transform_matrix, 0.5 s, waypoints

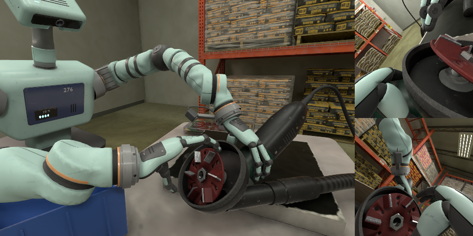R 707 -18 878, 36 63 -69, 50 50 71, 81, tips 13 -17 99, 18 96 100, 3 97 102. L 773 92 840, 7 -3 -100, -94 32 -8, 56, tips 1 -6 103, 22 -73 106, 5 -76 105. Camera 857 -287 1066, -54 79 -27, 83 56 -3
right matrix: -0.788 0.501 0.358 0.707 0.601 0.497 0.626 -0.018 0.135 0.708 -0.693 0.878; gripper: 0.081; thumb: 0.013 -0.017 0.099; index: 0.018 0.096 0.100; middle: 0.003 0.097 0.102
left matrix: -0.324 -0.943 0.073 0.773 -0.946 0.322 -0.030 0.092 0.005 -0.079 -0.997 0.840; gripper: 0.056; thumb: 0.001 -0.006 0.103; index: 0.022 -0.073 0.106; middle: 0.005 -0.076 0.105

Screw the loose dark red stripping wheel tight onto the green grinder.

right matrix: -0.789 0.497 0.361 0.706 0.599 0.497 0.628 -0.018 0.132 0.712 -0.690 0.879; thumb: 0.013 -0.018 0.099; index: 0.018 0.095 0.100
left matrix: -0.305 -0.949 0.076 0.773 -0.952 0.303 -0.036 0.092 0.011 -0.084 -0.996 0.838; gripper: 0.041; thumb: 0.018 -0.053 0.089; index: 0.017 -0.045 0.100; middle: 0.004 -0.058 0.103
